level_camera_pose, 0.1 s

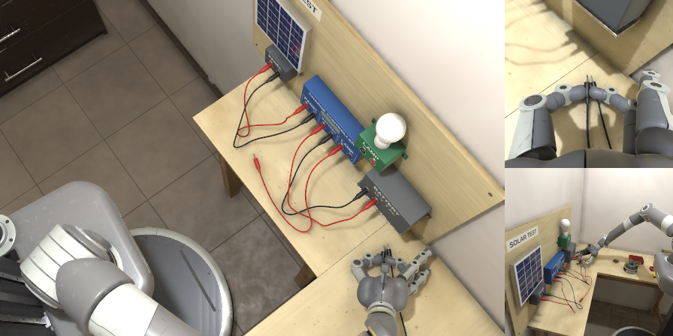R 321 1355 197, 23 62 75, 97 -15 -17, 3, tips 0 -16 159, 30 100 175, 0 10 161, -30 103 173. Base. Camera 1388, 0 95 30, 100 0 0
R580839299523562575597485483003t500500500i500500500m500500500r500500500 B500500500

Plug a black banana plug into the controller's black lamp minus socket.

R580839299523562575597485483000t500511493i500507496m500484490r500497501
